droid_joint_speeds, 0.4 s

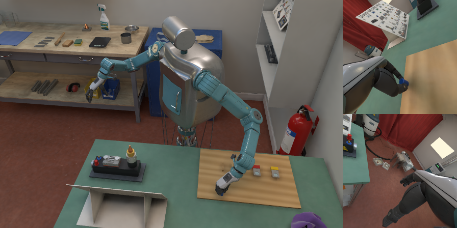R joints 29 47 -15 119 40 -90 31, 472 -314 223, 0 0 -100, 100 0 0, 96, tips 15 -12 123, 21 106 124, 4 106 125. L joints -43 29 52 100 78 -59 -49, 182 571 45, 0 1 -100, -100 7 0, 3, tips 15 -33 124, 16 -59 125, 7 -43 72. Torso joints 424. Base. Camera 850 1172 1283, -41 -66 -64, -84 54 -1

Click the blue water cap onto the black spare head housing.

[0.00, 0.00, 0.00, 0.00, 0.00, 0.00, 0.00, 0.00, 0.000, 0.000, 0.000, 0.000, 0.000, 0.000, 0.000, 0.000, 0.000, 0.08, 0.20, -0.11, 0.50, -0.35, -0.11, 0.80, 1.00, 0.001, -0.002, 0.000, 0.000, 0.000, 0.000, 0.000, -0.001, -0.009, 0.000, 0.000, 0.000, 0.000]
